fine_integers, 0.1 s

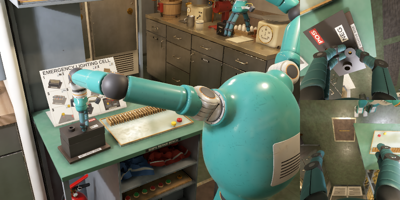R 329 -271 457, 0 0 -100, 0 100 0, 126, tips 0 -75 146, 12 74 147, -12 74 147. L 420 546 139, -1 0 -100, -91 42 1, 22, tips 0 22 146, 12 -18 147, -12 -16 147. Base. Camera -717 938 843, 75 -49 -45, -55 -84 -1
32852,-27086,45697,-13,-31395,-15,12610,0,-7490,14558,1151,7365,14673,-1152,7365,14673,41974,54590,13908,16904,-26406,-77,2207,0,2198,14556,1152,-1806,14667,-1152,-1632,14669,0,0,0

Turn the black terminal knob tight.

32851,-27061,45705,-13,-31398,-16,12610,0,-7487,14560,1151,7360,14675,-1151,7360,14675,41949,54638,13864,14077,-28026,-80,1477,0,1598,14357,1151,-1354,14517,-1152,-1329,14520,1,0,1
